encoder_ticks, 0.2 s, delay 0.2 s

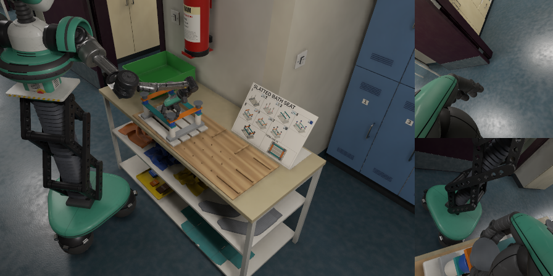R joints -51 49 50 73 92 -104 -139, 68 -598 171, 0 0 -100, -5 100 0, 28, tips 15 25 123, 23 68 124, 6 67 124, -10 40 60, -21 40 54. L joints 28 121 -54 138 59 -26 54, 329 377 331, 0 0 -100, -100 -1 0, 96, tips 15 12 123, 21 -106 124, 4 -106 125, -13 -107 122, -28 -104 102. Torso joints 420. Base. Camera -1293 -976 1220, 76 10 -65, 15 -99 2
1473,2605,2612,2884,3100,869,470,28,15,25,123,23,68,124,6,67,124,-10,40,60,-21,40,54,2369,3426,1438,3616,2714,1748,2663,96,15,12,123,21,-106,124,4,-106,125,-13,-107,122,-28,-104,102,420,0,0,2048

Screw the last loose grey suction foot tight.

1472,2436,2745,2972,3127,1014,854,13,16,42,119,22,62,123,6,62,122,-10,41,57,-21,41,52,2366,3426,1441,3613,2720,1750,2658,96,15,12,123,21,-106,124,4,-106,125,-13,-107,122,-28,-104,102,419,0,0,2048
